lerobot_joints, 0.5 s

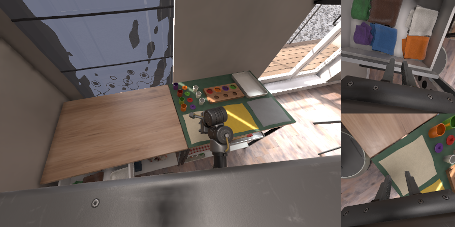R joints -2 -9 4 123 -18 -108 -69, 420 -214 892, 24 4 -97, 95 -19 23, 34. L joints 6 71 -118 127 47 -49 69, 60 396 791, 15 2 -99, 14 -99 0, 18. Torso joints 852. Base. Head -6 57. Camera 120 -7 1534, 54 -5 -84, -10 -99 0
{"right_j1.pos": -1.5, "right_j2.pos": -9.1, "right_j3.pos": 4.5, "right_j4.pos": 123.1, "right_j5.pos": -18.3, "right_j6.pos": -107.7, "right_j7.pos": -68.6, "right_grip.pos": 31, "left_j1.pos": 6.2, "left_j2.pos": 71.0, "left_j3.pos": -117.7, "left_j4.pos": 126.7, "left_j5.pos": 47.0, "left_j6.pos": -49.3, "left_j7.pos": 69.0, "left_grip.pos": 16, "t1.pos": 851.8, "forward.pos": 0.0, "left.pos": 0.0, "turn_left.pos": 0.0, "pan.pos": -5.7, "tilt.pos": 57.3}

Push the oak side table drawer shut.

{"right_j1.pos": -1.5, "right_j2.pos": -9.2, "right_j3.pos": 4.5, "right_j4.pos": 123.2, "right_j5.pos": -18.4, "right_j6.pos": -107.9, "right_j7.pos": -68.5, "right_grip.pos": 31, "left_j1.pos": -22.6, "left_j2.pos": 60.4, "left_j3.pos": -107.1, "left_j4.pos": 108.5, "left_j5.pos": 72.5, "left_j6.pos": -30.9, "left_j7.pos": 57.1, "left_grip.pos": 9, "t1.pos": 851.1, "forward.pos": 0.0, "left.pos": 0.0, "turn_left.pos": 0.0, "pan.pos": -5.7, "tilt.pos": 57.3}
